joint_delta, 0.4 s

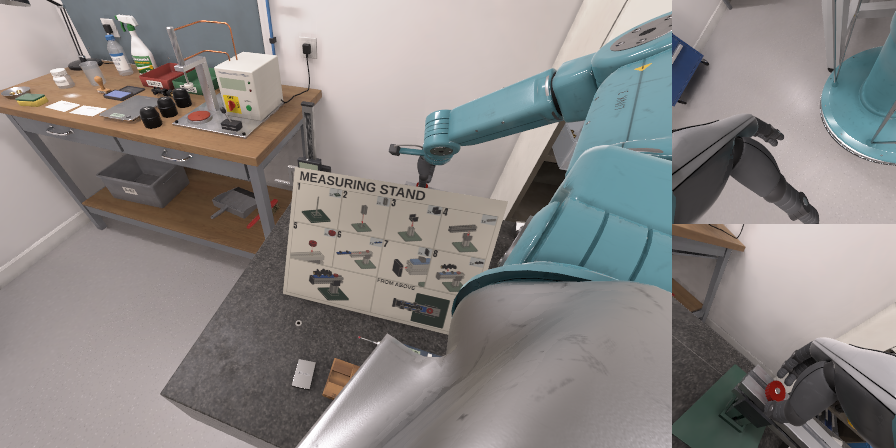R joints 2 103 -37 96 52 -47 100, 337 -671 1007, 0 -1 -100, 36 -93 1, 36, tips 14 21 124, 21 73 125, 4 71 125. L joints -26 29 -32 63 -1 -16 43, 9 325 582, -47 0 -88, -88 0 47, 96, tips 15 12 123, 21 -106 124, 4 -106 125. Torso joints 418. Base. Head -48 45. Camera 90 -60 1478, 47 -53 -71, -74 -67 0

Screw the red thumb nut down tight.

R387598426443557927242503t501499500i500501500m501503501 L501500499500501500500500 B500500500 E499501
